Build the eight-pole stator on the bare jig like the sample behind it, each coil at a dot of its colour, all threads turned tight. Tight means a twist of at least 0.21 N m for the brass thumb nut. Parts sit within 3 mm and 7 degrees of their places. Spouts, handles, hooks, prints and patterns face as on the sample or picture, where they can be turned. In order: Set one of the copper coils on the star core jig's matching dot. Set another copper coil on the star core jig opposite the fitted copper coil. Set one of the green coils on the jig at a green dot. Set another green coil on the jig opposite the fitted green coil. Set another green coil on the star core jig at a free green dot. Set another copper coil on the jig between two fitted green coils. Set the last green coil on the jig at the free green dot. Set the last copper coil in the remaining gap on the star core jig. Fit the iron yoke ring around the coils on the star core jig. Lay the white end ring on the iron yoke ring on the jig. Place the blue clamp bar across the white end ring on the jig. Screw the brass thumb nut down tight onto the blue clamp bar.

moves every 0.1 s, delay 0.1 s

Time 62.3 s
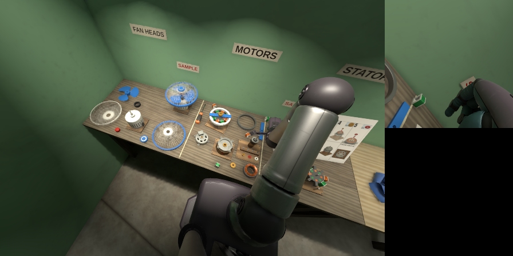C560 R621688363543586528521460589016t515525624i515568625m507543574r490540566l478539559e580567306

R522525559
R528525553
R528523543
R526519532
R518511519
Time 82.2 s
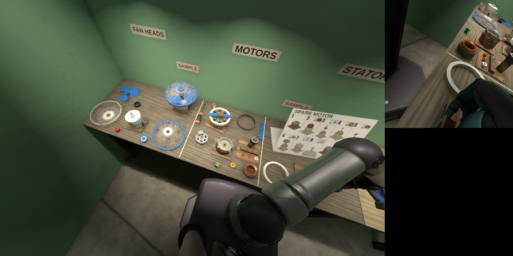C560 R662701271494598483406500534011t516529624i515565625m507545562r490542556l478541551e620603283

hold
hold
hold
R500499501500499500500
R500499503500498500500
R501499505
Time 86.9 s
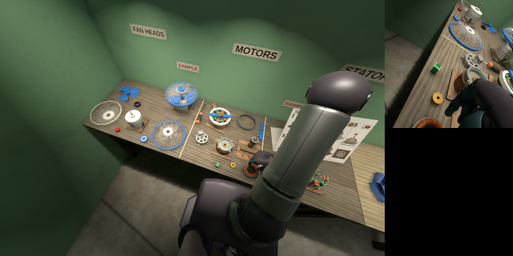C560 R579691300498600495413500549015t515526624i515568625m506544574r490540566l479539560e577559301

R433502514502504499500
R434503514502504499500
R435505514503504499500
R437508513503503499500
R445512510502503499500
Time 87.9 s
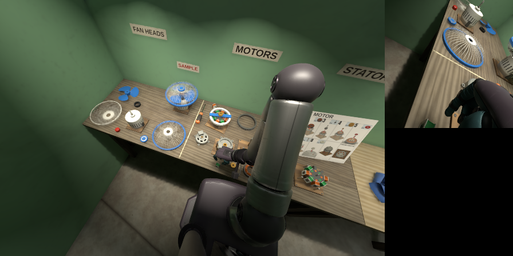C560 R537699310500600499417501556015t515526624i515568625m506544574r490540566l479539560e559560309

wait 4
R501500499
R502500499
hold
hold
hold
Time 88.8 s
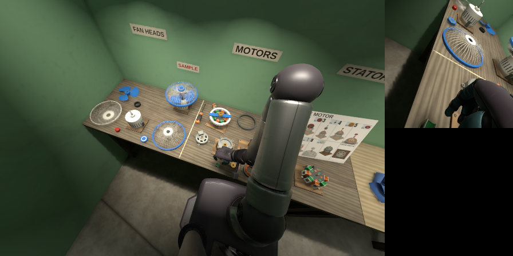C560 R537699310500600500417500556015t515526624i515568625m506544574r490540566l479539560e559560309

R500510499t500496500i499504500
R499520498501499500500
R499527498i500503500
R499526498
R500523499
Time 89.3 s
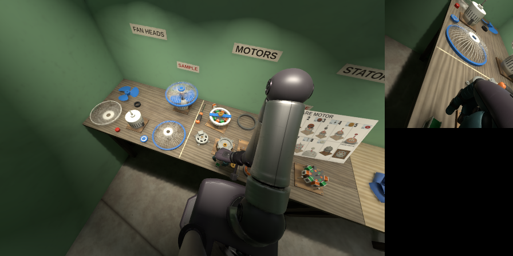C560 R537705310500600500417500555021t515522624i515572625m506544574r490540566l479539560e560567314

R500518499
R501511499
hold
hold
R500500498
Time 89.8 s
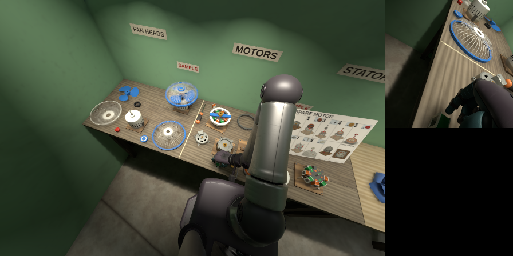C560 R537711310500600501416500555021t515522624i515572625m506544574r490540566l479539560e561575318

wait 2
Rt500511500i500488500
Rt501504500i500496499
Rt501503500i500496499
Ri500497499
Rt501506499i501491499m500500499r500500499l500500499
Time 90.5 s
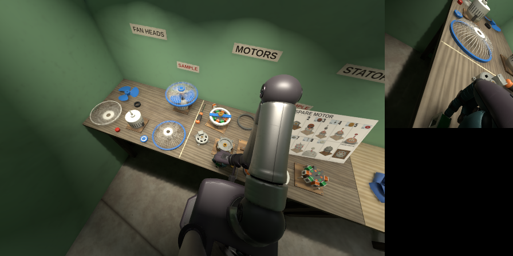C560 R537711310500600501416500555014t515527624i515567625m506544574r490540566l479539560e561575319

Rt501511497i502487497m500500497r500500497l500500497
R501492499t501513497i502487497m500500497
R501478499m500500497r500500497l501500497
R505461499500501500500m500500497r500500497l501501497
R510446499500503500500m500500497e496440456
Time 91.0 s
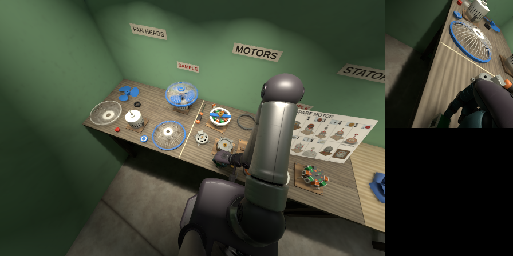C560 R537709309500600500416500555011t515528624i516563625m506544571r490540563l479539557e561572317

R521441497500505500500m500500497r500500497l500500498e499436445
R534444496500506500500m500500497l500500498e502442441
R547454495499507500500m500500497r500501497l500500498
R558466495499507500500
R565478494499507500500m500500497r500501498l500501499
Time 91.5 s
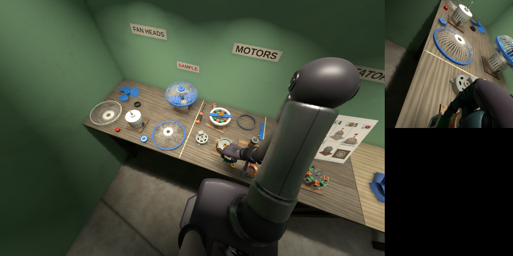C560 R547687309500600501420500560011t515528624i516563625m506544566r490540559l479540553e561548296

R569488494500507500500
R571494493500507500500
R571498493500507500500m500501499r499501499l500501499
R571499493500506500500
R571500493500506500500
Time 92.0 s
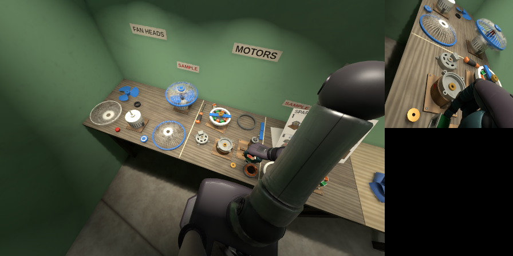C560 R575681307500600501427500568011t515528624i516563625m506544563r490541557l478541552e570546289

R571500494500506500500r500502499
R571500494500507500500
R571499494500507500500
R571499493500507500500
R571499493500507499500
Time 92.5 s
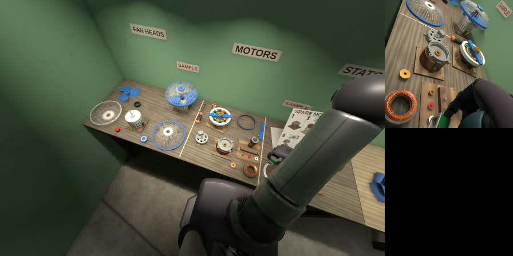C560 R605681305499600500434499575012t515528624i516563625m506545562r490543556l478542551e583554290

R570500494500507499500
R570500494500507499500
R570500494500506500500
R570499494500506500500
R570499494500507499500
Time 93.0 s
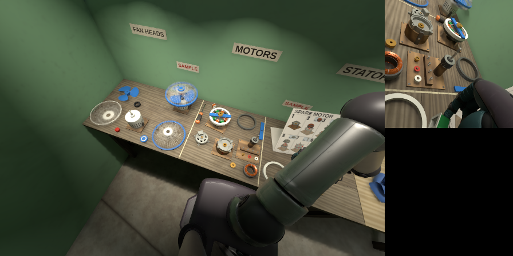C560 R636681302500600500442500581012t515528624i516563625m506545562r490543556l478542551e597565290

R570500494500507499500
R569502494500507499500
R569506494500507499500
R568512495500507499500
R561522495501506499500
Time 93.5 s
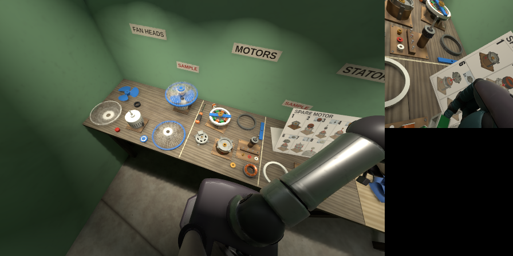C560 R666682300499600500450500587012t515528624i516563625m506545562r490543556l478542551e611580284

R550535496501506499500
R535543497501506499500
R519544499
R507534500
R501519500
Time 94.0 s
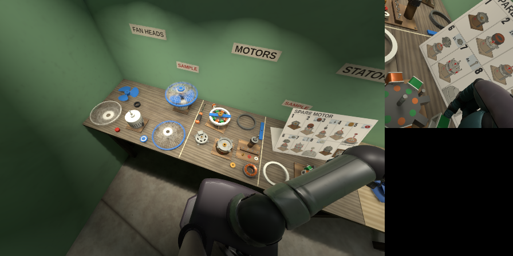C560 R685696298499600500458500591012t515528624i516563625m506545562r490543556l478542551e623604276

hold
hold
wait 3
R498499500
R497499500
hold
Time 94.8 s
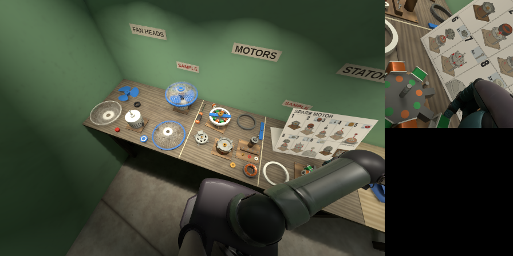C560 R686701298500600500458500591012t515528624i516563625m506545562r490543556l478542551e624608275

hold
Rt502512497i501488496
hold
hold
R497498499500501500500
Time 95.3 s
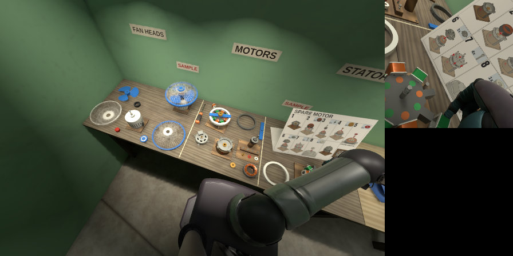C560 R686701298500600500458500591012t516527624i515563625m506545562r490543556l478542551e624607275

R496498498
R493498497e499491500
R491499496
R489499495
R488499494
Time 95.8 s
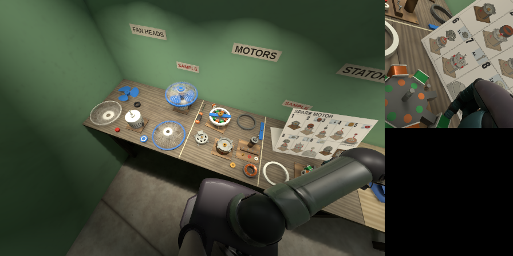C560 R684701298500600500459500591012t516527624i515563625m506545562r490543556l478542551e623605276

R488499494
R489499494
R490499495
R492499496
hold
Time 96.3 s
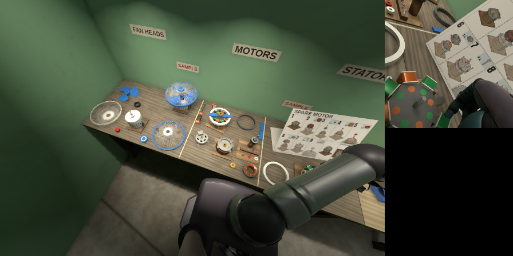C560 R680701296500600500459500591011t516528624i515563625m506545562r490543556l478542551e622601277

hold
hold
Rt501509498i501491497
Rt500503499i500497499
Rt500499500i500501500
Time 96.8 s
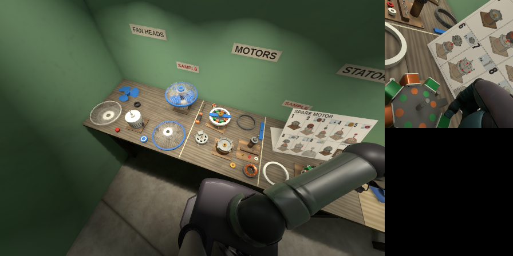C560 R679701295500600500459500591011t515528624i515563625m506545562r490543556l478542551e622600277

Rt501498500i500502500
Rt501498500i500501500
hold
R499496499
R498484499500501500500t501497501i500499500
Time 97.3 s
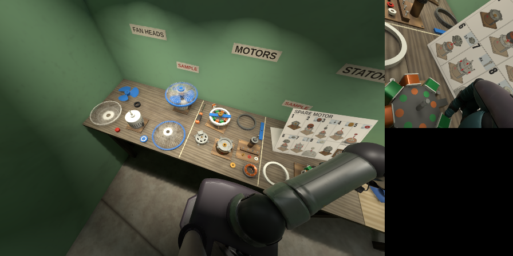C560 R679701295500600500459500591014t514527624i515566625m506545562r490543556l478542551e622600277

R497469500500503500500
R491453504500507501500
R483447510499511502500t500501500i500501500m500500502r500499502l500499501
R468456521499514502500m500499507r500498506l501498505
R454472530499515503500m500499505r500499504l500499504
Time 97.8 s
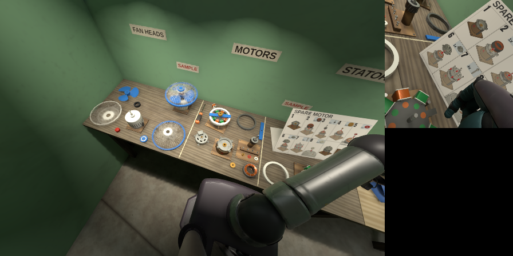C560 R677688296499600500465500594016t515524625i515566625m506545563r490543556l478541551e617589280

R444486536499516503500i500501500m500497505r500497504l500499503e460456523
R441494538499516503500m500498504r500498504l500500502
R440497539500516503500
R441499540500516502500m500500502l501500502
R441499541500516502500m500501502r500500502
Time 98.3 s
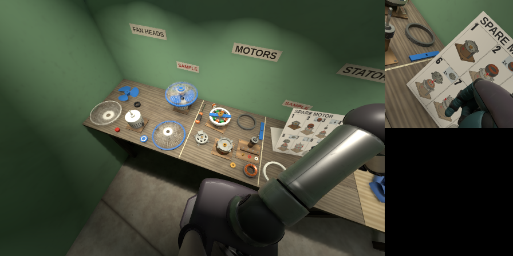C560 R656681311495600499488500599014t515525624i515568625m507542571r490540564l478540556e601570289

R442499542500516503500l500500502
R442499543500516503500l500500502
R444499543500516503500m500501501r500501501
R444500544500516503500m500501501
R445499544500516502500m500501501
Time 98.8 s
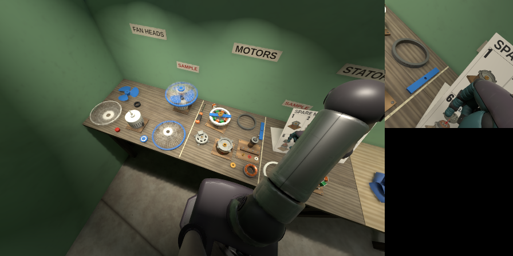C560 R632681330492600501511500599015t515526624i515568625m507543573r490540566l478540559e584559296

R445499545501516502500
R446499546501516502500
R447499546501516503500
R447500547501516503500
R448499548501516502500
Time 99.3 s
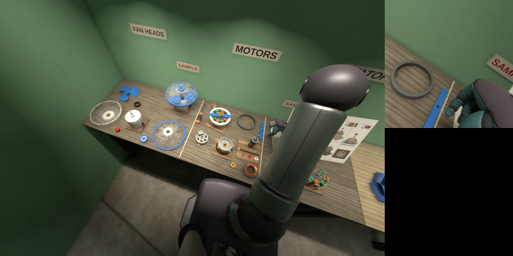C560 R609681350489599504535500594015t515526624i515568625m507543574r490540566l478540559e569554300

R448499548501516502500
R449499549501516502500
R450500549502516502500
R450500550502516502500
R451500550502516502500
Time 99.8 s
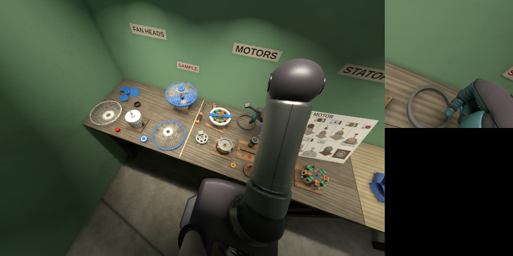C560 R588681371487599509556500583015t515526624i515568625m507543574r490540566l478540559e551556306

R451499551502516502500
R452499551502516502500
R452499552502516502500
R453499552502516501500e464529514
R454499553502516501500e470532514
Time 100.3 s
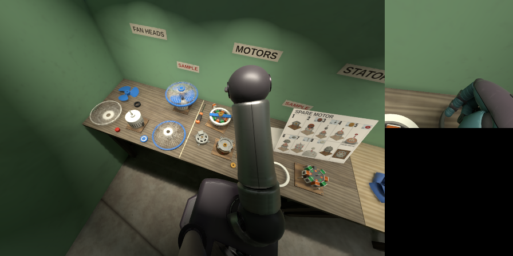C560 R568681394487598514574500568015t515526624i515568625m507543574r490540566l478540559e531564312

R455499553503516501500
R456502553503516501500
R458508551503516501500
R464523542503515501500
R473538531503515501500
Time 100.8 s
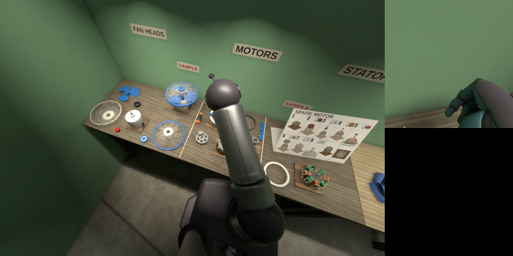C560 R549682417489597520588500548015t515526624i515568625m507543574r490540566l478540559e520581319

R483545518502512501500
R492541509502509501500
R498527502
hold
hold
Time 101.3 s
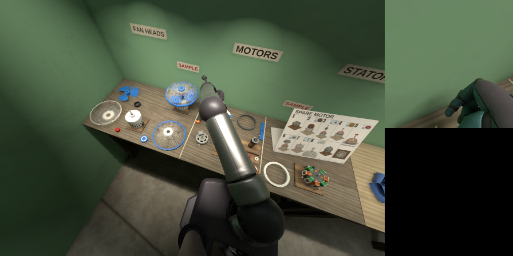C560 R541698426492597524594500533015t515526624i515568625m507543574r490540566l478540559e517603325

hold
hold
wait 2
R502499498
hold
R502499498
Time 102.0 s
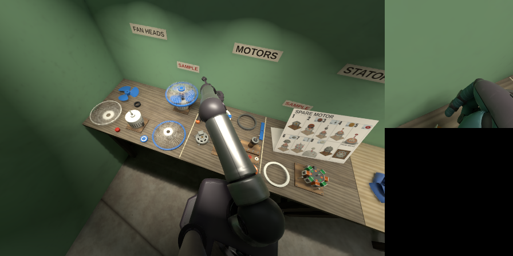C560 R542699426492597525594500533015t515526624i515568625m507543574r490540566l478540559e517604325

hold
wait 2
R501509499t500496500i500504500
R502519499
R502526499
R502526499
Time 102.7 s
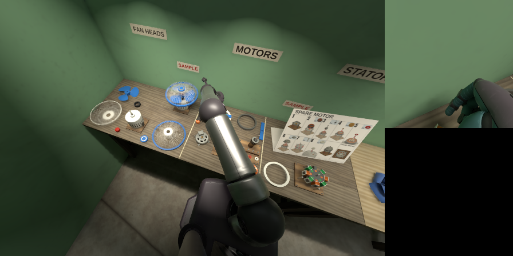C560 R542701426492597524594500533019t515523624i515571625m507543574r490540566l478540559e518606326

R501522499
R501518498
R500511498
hold
hold
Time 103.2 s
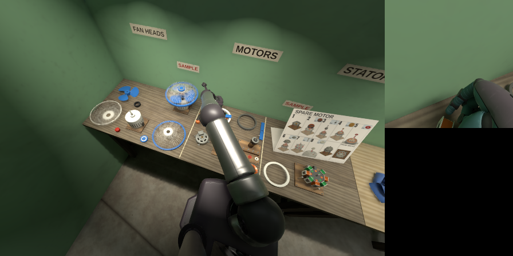C560 R542711426492597524594500533021t515522624i515572625m507543574r490540566l478540559e518614326

hold
R501499499
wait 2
Rt500512500i500488500
Rt500505499i500496499r500500499
Rt500505500i500496500r500499500
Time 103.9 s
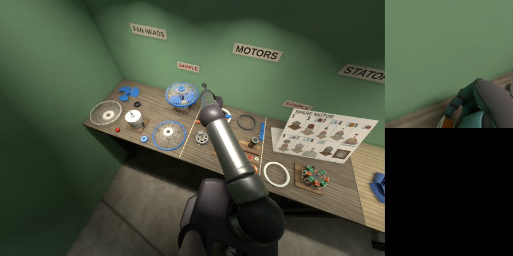C560 R542711426492597525594500533018t515524625i515569626m507543574r490540566l478540559e519615326

Rt500502499i500496499
Rt501508498i501490498m500500499r500500499l501500499
Rt501512497i502486497m500500497r500500497l501500497
R501491498t501514496i502486496m500500497
R501478498500501500500m500500497r500500497l501500497
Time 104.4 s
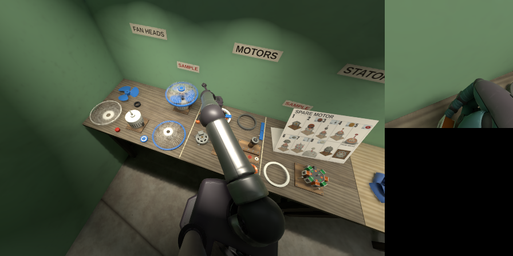C560 R542711426492597525594500533011t515528624i515564625m507543573r490540565l479540558e519615326

R503462495500502500500m500500497r500500497
R507449490500504500500t501513497m500500497r500500497l500500498
R515445480500505500500m500500497r500500497l500500498
R524448470500506500500
R532457460500507500500m500500497r500501497l500501498
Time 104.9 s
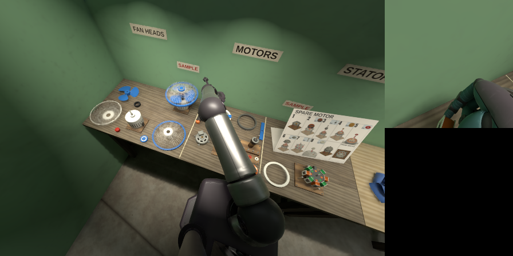C560 R544696423493597525596500529010t515528624i515564625m507544568r490539560l479540554e516600324

R536466454500507500500
R540475450499507500500m500500497l500501498
R542482448499507500500e503461483
R543488446500507500500m500501498r499501499l500501499e504467485
R543492446500507500500
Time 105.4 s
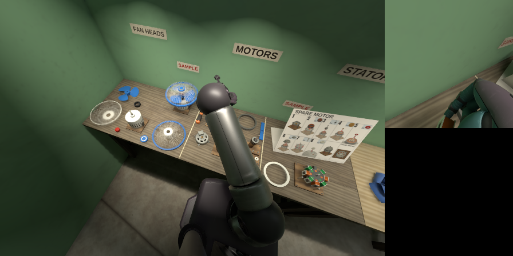C560 R559683405495597525598500520010t515528624i515564625m507544564r490540557l478541552e515579317

R543496445500507500500
R544497446500507500500r500502499
R544499446500507500500
R545499447500507500500
R546499448499507500500
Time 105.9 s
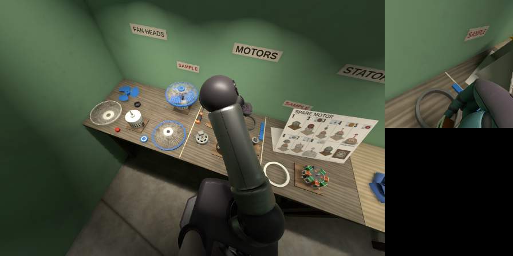C560 R577681383497596526600500510011t515528624i515564625m507545563r490542556l478542551e516569312

R547499449499507500500
R549499450499507500500
R549500451500507500500
R550499452500507500500
R551499453500507500500
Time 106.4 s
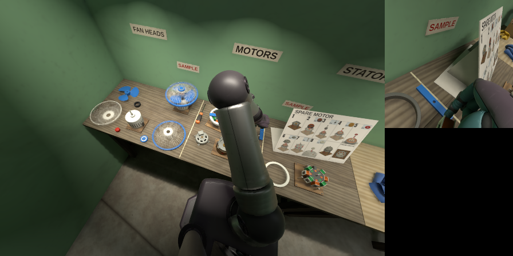C560 R597681361500597526600500500011t515528624i515564625m507545563r490543556l478542551e522566311

R553499455500507500500
R554499456500507499500
R554500457500507499500
R555499458500507500500
R556499460500507500500
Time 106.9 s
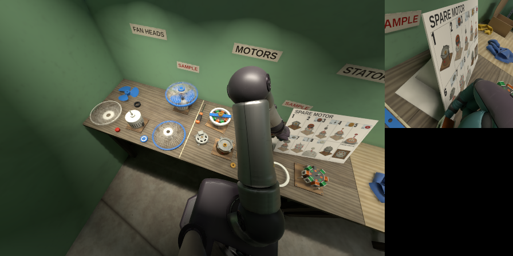C560 R619681343503597526599500490011t515528624i515564625m507545563r490543556l478542551e535565314

R558499461500507500500
R558500463500507500500
R559501464500507500500
R559502464500507500500
R559505464500507500500
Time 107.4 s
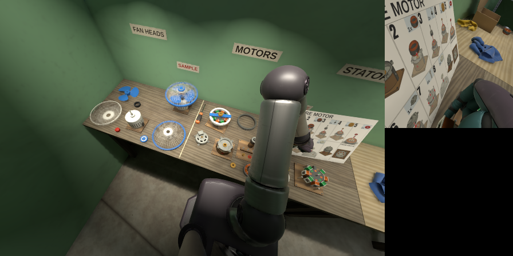C560 R643681327505597525598500480011t515528624i515564625m507545563r490543556l478542551e557564312

R558509465500507500500
R557514465500507499500
R551523468500507499500
R543534473500506499500
R530540481500505500500e531541507
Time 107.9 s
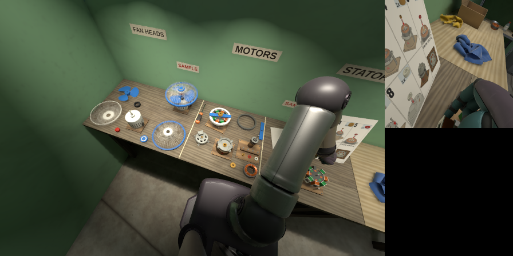C560 R667686312508597524595500470011t515528624i515564625m507545563r490543556l478542551e580569307

R517540489e518542513
R506531495501502500500e508533513
R501517498
R499506499
hold
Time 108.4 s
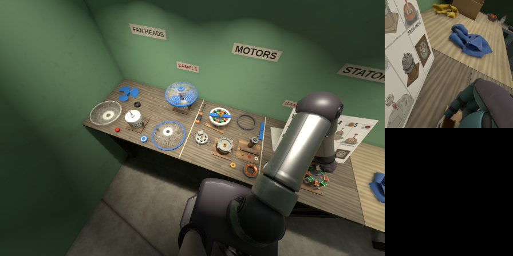C560 R675701307509597524594501465011t515528624i515564625m507545563r490543556l478542551e589583310

hold
hold
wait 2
R498499500
hold
hold
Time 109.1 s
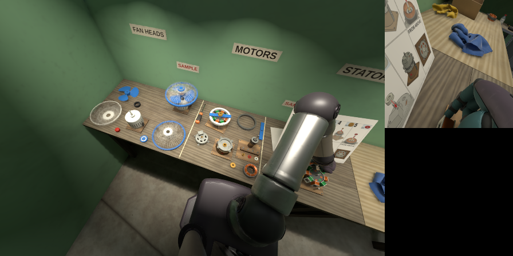C560 R675701307509597524594500465011t515528624i515564625m507545563r490543556l478542551e589584311

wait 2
R500500498
R499500496
R498500493
R497499491
R496499489
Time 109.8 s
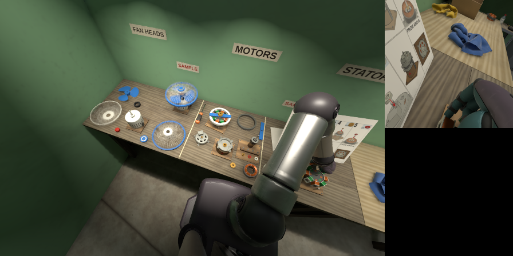C560 R675701306509597524594500465011t515528624i515564625m507545563r490543556l478542551e589584311

R495499488
R495499488
R496499489
R497500491
R497500492
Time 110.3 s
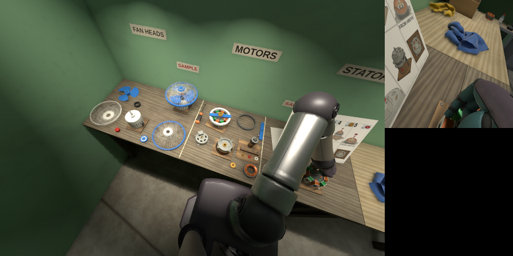C560 R673701302509597524594500465011t515528624i515564625m507545563r490543556l478542551e588584311

hold
hold
hold
Rt500510498i502491498
Rt500503499i501497499
Rt500499500i500501500
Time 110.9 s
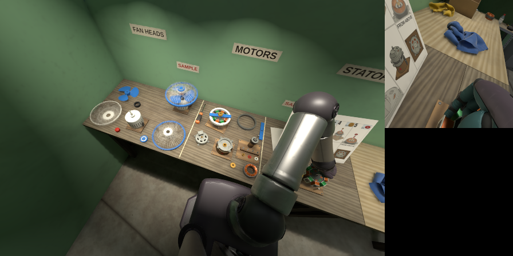C560 R673701301509596525594500465011t516529624i515564625m507545563r490543556l478542551e588584311

Rt499498500i499502500
hold
R499500497
hold
Rt498498500
